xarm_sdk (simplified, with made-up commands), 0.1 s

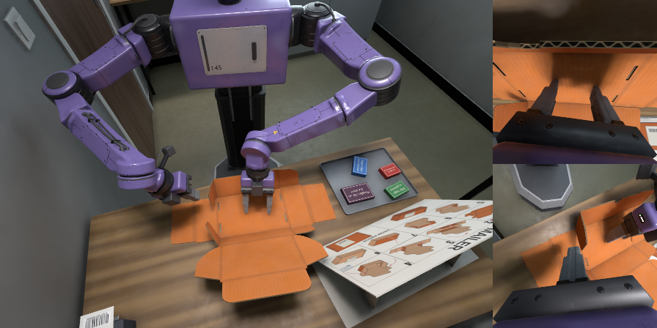R 489 -136 935, -17 41 -89, 3 91 41, 0. L 503 45 859, 42 -4 -91, 9 100 0, 60. Base. Camera 839 37 1579, -57 -2 -82, 3 100 -5
right.set_servo_cartesian([489.1, -135.9, 935.1, 155.1, -9.8, -177.4])
right.set_gripper_position(0)
left.set_servo_cartesian([503.2, 45.1, 859.5, -180.0, 25.1, 174.7])
left.set_gripper_position(539)
base.move(0.0, 0.0, 0.0)

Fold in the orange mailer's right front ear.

right.set_servo_cartesian([536.7, -135.1, 921.9, 155.5, -0.1, -178.0])
left.set_servo_cartesian([504.8, 45.2, 849.4, -180.0, 24.8, 174.6])
left.set_gripper_position(540)
